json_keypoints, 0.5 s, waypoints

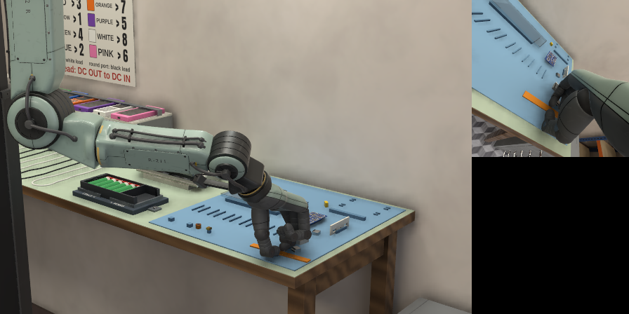R 461 157 -1, 14 -3 -99, 47 88 4, 0, tips 22 42 129, 25 70 131, 8 52 90, -13 48 79. Camera 739 -1201 596, -25 93 -28, 96 26 0
{"arm": {"points": [444.0, 160.1, 117.7, 456.1, 147.8, -1.4, 465.5, 165.4, -0.6], "thumb": [22.5, 42.1, 129.0], "index": [24.8, 70.1, 130.6], "middle": [7.6, 52.2, 89.5], "ring": [-13.3, 48.2, 79.4]}}

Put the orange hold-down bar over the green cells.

{"arm": {"points": [443.9, 160.1, 128.0, 455.8, 147.5, 8.8, 465.4, 165.4, 9.6], "thumb": [23.3, 51.0, 124.4], "index": [25.3, 62.1, 126.9], "middle": [7.7, 52.3, 82.9], "ring": [-13.3, 48.8, 74.3]}}
